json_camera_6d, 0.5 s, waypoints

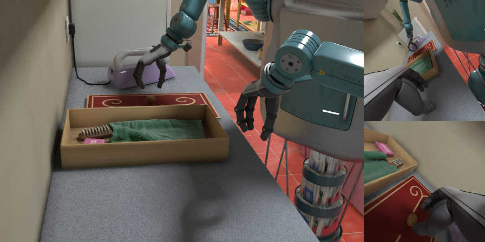R -103 -123 1442, -4 92 40, -98 3 -17, 40, tips 15 19 125, 21 74 125, 4 74 125. L 161 18 932, -4 92 40, 50 36 -79, 37, tips 16 -21 124, 21 -72 125, 4 -72 125. Base. Camera 1404, 4 -92 -40
{"right": {"position": [-0.103, -0.123, 1.442], "rotation": [0.169, 0.398, -0.902, -0.985, 0.030, -0.171], "gripper": 0.040, "thumb": [0.015, 0.019, 0.125], "index": [0.021, 0.074, 0.125], "middle": [0.004, 0.074, 0.125]}, "left": {"position": [0.161, 0.018, 0.932], "rotation": [0.868, -0.172, 0.467, 0.496, 0.365, -0.788], "gripper": 0.037, "thumb": [0.016, -0.021, 0.124], "index": [0.021, -0.072, 0.125], "middle": [0.004, -0.072, 0.125]}, "base": [0.000, 0.000, 0.000]}

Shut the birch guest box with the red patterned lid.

{"right": {"position": [-0.106, -0.068, 1.466], "rotation": [0.167, 0.400, -0.901, -0.985, 0.030, -0.169], "gripper": 0.041, "thumb": [0.015, 0.019, 0.125], "index": [0.021, 0.075, 0.125], "middle": [0.004, 0.075, 0.126]}, "left": {"position": [0.160, 0.018, 0.932], "rotation": [0.868, -0.171, 0.467, 0.496, 0.364, -0.788], "gripper": 0.037, "thumb": [0.016, -0.021, 0.124], "index": [0.021, -0.072, 0.125], "middle": [0.004, -0.073, 0.125]}, "base": [0.000, 0.000, 0.000]}
